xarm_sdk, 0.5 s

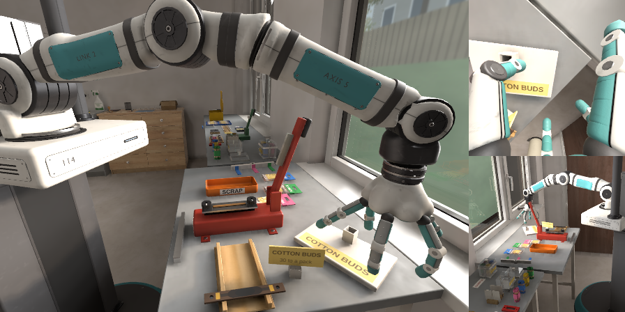R 791 47 74, 0 2 -100, 10 -99 -2, 116, tips 0 -66 147, 112 -36 129, 38 52 147, -40 55 146, -113 -37 129. Base. Camera 598 -365 386, -24 92 -32, 97 25 -2
arm.set_servo_cartesian([790.6, 47.1, 74.2, -178.8, -0.4, 5.8])
arm.set_gripper_position(626)
arm.move_thumb(0.0, -66.1, 146.8)
arm.move_index(112.4, -36.3, 129.5)
arm.move_middle(37.8, 51.7, 146.5)
arm.move_ring(-40.2, 55.3, 146.5)
arm.move_little(-112.6, -36.8, 129.3)
base.move(0.0, 0.0, 0.0)

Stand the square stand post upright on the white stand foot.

arm.set_servo_cartesian([700.0, 18.7, 118.3, -176.6, -2.2, 31.6])
arm.set_gripper_position(436)
arm.move_thumb(0.0, -54.5, 146.8)
arm.move_index(112.7, -36.3, 129.2)
arm.move_middle(24.6, 33.6, 146.6)
arm.move_ring(-27.1, 37.2, 146.5)
arm.move_little(-112.6, -36.1, 129.4)
base.move(-0.1, -0.2, 0.0)
